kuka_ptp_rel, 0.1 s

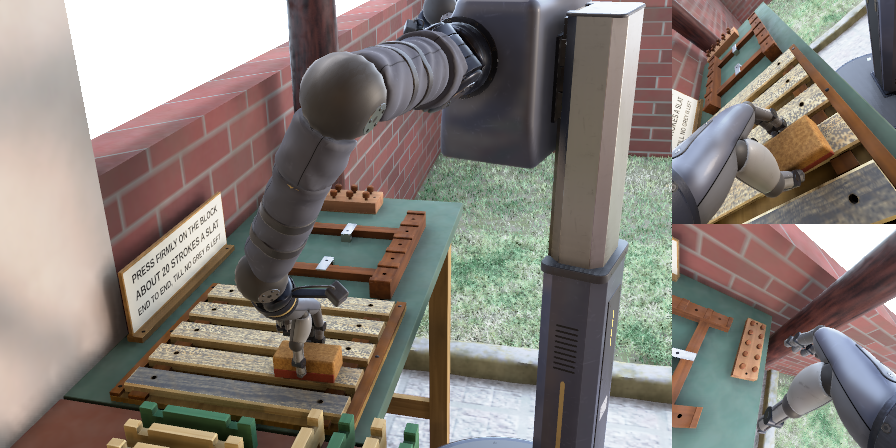R joints 46 70 -37 144 56 -91 62, 405 -253 286, 0 0 -100, 100 0 0, 96, tips 15 -12 123, 21 106 124, 4 106 125, -13 107 122, -28 104 102. L joints 47 104 -107 110 147 -33 -124, 193 425 41, 0 0 -100, -28 96 0, 48, tips 18 -14 124, 24 -77 125, 7 -76 125, -10 -43 56, -22 -42 51. Torso joints 774. Base. Camera -423 1212 691, 52 -76 -39, -83 -55 -5

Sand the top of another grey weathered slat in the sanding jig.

R: PTP_REL {A1 -0.15, A2 0.45, A3 0.21, A4 0.39, A5 0.17, A6 0.21, A7 0.20}
L: PTP_REL {A1 1.03, A2 -3.08, A3 2.67, A4 -4.50, A5 -1.35, A6 -3.23, A7 2.98}
L: GRIP(32.4)
